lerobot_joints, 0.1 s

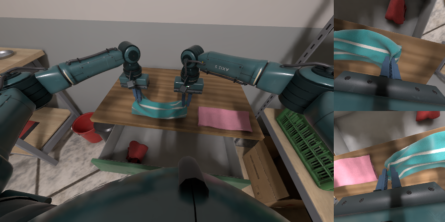R joints 88 9 -93 68 -90 87 -121, 528 -12 902, -1 0 -100, 0 100 0, 11. L joints 78 38 -77 84 81 -95 45, 523 207 904, -2 0 -100, 0 100 0, 3. Torso joints 367. Base. Camera 108 12 1294, 67 10 -73, 15 -99 0
{"right_j1.pos": 88.0, "right_j2.pos": 8.9, "right_j3.pos": -92.9, "right_j4.pos": 67.6, "right_j5.pos": -90.1, "right_j6.pos": 86.8, "right_j7.pos": -121.4, "right_grip.pos": 10, "left_j1.pos": 78.2, "left_j2.pos": 37.9, "left_j3.pos": -77.4, "left_j4.pos": 84.2, "left_j5.pos": 81.1, "left_j6.pos": -95.2, "left_j7.pos": 45.2, "left_grip.pos": 3, "t1.pos": 366.9, "forward.pos": 0.0, "left.pos": 0.0, "turn_left.pos": 0.0}

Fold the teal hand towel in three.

{"right_j1.pos": 88.8, "right_j2.pos": 9.7, "right_j3.pos": -92.5, "right_j4.pos": 69.0, "right_j5.pos": -89.6, "right_j6.pos": 87.6, "right_j7.pos": -120.9, "right_grip.pos": 0, "left_j1.pos": 78.8, "left_j2.pos": 38.1, "left_j3.pos": -77.0, "left_j4.pos": 85.2, "left_j5.pos": 81.6, "left_j6.pos": -96.2, "left_j7.pos": 46.0, "left_grip.pos": 0, "t1.pos": 366.9, "forward.pos": 0.0, "left.pos": 0.0, "turn_left.pos": 0.0}
